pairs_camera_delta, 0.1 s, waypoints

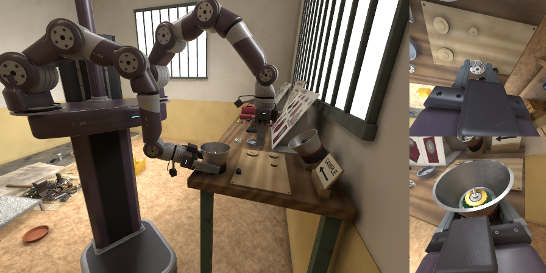R 34 101 682, 94 29 19, 10 31 -95, 84. L 203 14 664, 1 95 32, -33 30 -89, 37. Base. Camera 332, 0 -95 -31

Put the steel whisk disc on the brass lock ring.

R: position x=+0 y=+0 z=+0 rotation rx=+0.0 ry=-0.8 rz=+0.3 grip=-10 | L: position x=-95 y=+2 z=-7 rotation rx=-0.1 ry=+0.4 rz=+1.1 grip=-37 | base forward=+0 left=+0 turn_left=+0.0
